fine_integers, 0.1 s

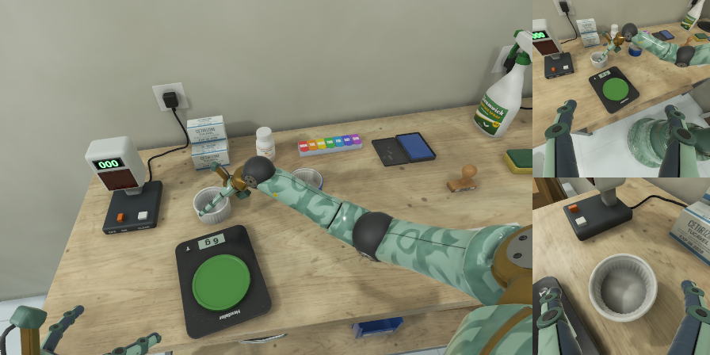R 598 -176 74, 72 22 -66, 29 -96 0, 83, tips 0 -62 89, 0 60 90. L 380 126 301, 25 -74 -62, -94 -34 2, 83, tips 0 50 96, 0 -49 97. Camera 164 96 628, 47 -50 -72, -78 -62 -8
59773,-17626,7446,-27280,-3983,-12350,8320,0,-6224,8906,0,6030,8978,37979,12572,30148,20069,-13876,9503,8320,0,4966,9636,0,-4936,9670

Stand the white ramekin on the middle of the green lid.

60043,-17506,5792,-27286,-3983,-12331,8320,0,-6248,8898,0,6210,8852,37998,12548,30146,20066,-13889,9513,8320,0,4966,9636,0,-4936,9670
